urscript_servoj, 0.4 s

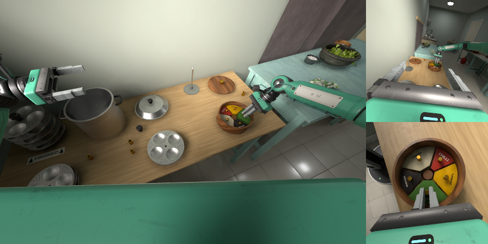R joints 71 63 -90 89 -69 67 -81, 567 -354 60, -8 47 -88, 99 15 -1, 12. L joints 0 56 18 119 130 -59 128, 488 317 363, 37 -92 -7, -93 -37 -1, 110. Torso joints 618. Camera 126 -2 638, 57 -1 -82, -3 -100 0
servoj([1.2448, 1.1023, -1.5728, 1.5598, -1.1998, 1.1653, -1.4206]) # right
rq_move(228) # right
servoj([0.0057, 0.9841, 0.3133, 2.0754, 2.2682, -1.0355, 2.2273]) # left
rq_move(0) # left
set_torso([0.618])

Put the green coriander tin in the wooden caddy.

servoj([1.2335, 1.0973, -1.5745, 1.5522, -1.2033, 1.1539, -1.4269]) # right
rq_move(254) # right
